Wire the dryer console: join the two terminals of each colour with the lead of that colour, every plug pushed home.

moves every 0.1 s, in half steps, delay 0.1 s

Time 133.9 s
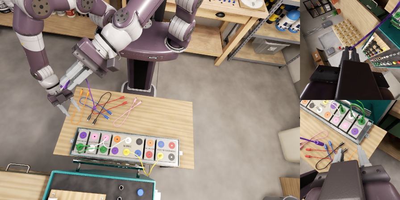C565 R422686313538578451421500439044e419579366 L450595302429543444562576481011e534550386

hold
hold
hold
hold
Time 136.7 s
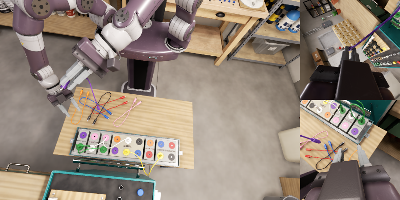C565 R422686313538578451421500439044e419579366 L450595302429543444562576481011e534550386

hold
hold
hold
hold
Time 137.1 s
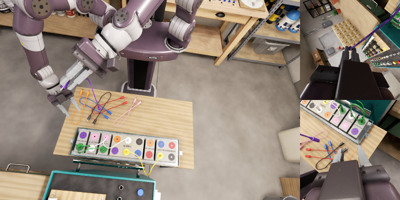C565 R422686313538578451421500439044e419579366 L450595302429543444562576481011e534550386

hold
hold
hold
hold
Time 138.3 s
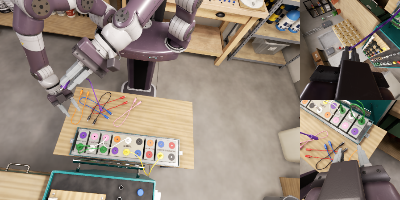C565 R422686313538578451421500439044e419579366 L450595302429543444562576481011e534550386

hold
hold
R530498521
R561496542
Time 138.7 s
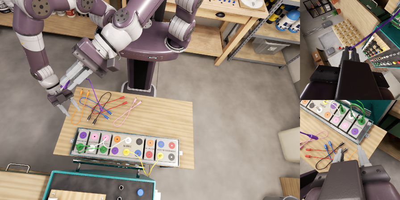C565 R423686313538578450421500439044e419579366 L450596302429543444562576481011e534550386

R592496551503502503500
R610496551504502504500
R604496532504500504500
R582496509503500503500
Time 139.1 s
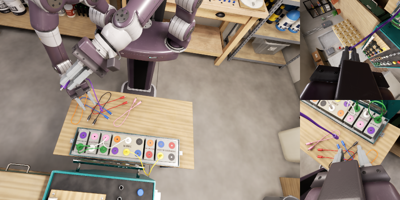C565 R443686323535580452420499440044e429574367 L450595302430543444562576481011e534550386

R547498497
hold
R501498501
hold
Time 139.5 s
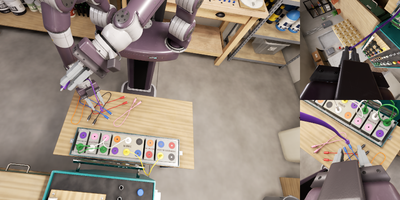C565 R451686323534581452420499440044e437572367 L450596302429543444562576481011e534550386

hold
hold
R504496502
R504496502
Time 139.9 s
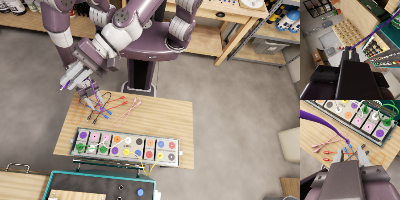C565 R451686323535581452420499440044e437573367 L450595302429543444562576481011e534550386

hold
hold
hold
R520498484
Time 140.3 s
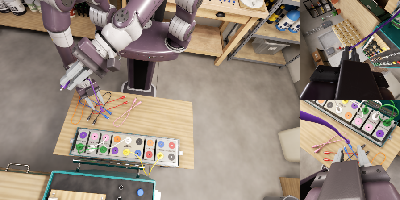C565 R451686323535581452420499440044e437572367 L450595302429543444562576481011e534550386

R535496467
R526496475 L504498502
R510498493500500500460
R503498503500500500460
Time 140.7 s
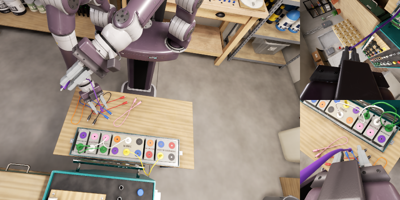C565 R456685318535581452420499440043e441573364 L450596302429543444562576481011e534550386

R501498504500500500470
hold
R501496501 L504500502
R503480500 L508510500
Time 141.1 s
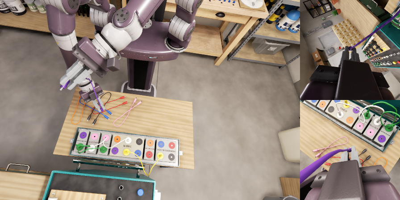C565 R456685318535581453420499440011e441573364 L450595302429543444562576481011e534550386

R500460500499502501500 L517526501504498502500
R493430490496508501500 L528548501514496503500
R482410478494512500500 L538568500527494505500
R462418451491514503500 L541580497542490510500
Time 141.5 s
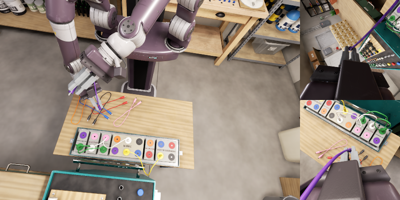C565 R455674316532580449418498443011e443566369 L454603302430546446561578488011e535551386

R440444424488514508500 L540586493555484512500
R428478408488514511500 L537588490560480512500
R427510410494516511500 L536586491560476512500
R440550427503522506500 L537584493558472512500
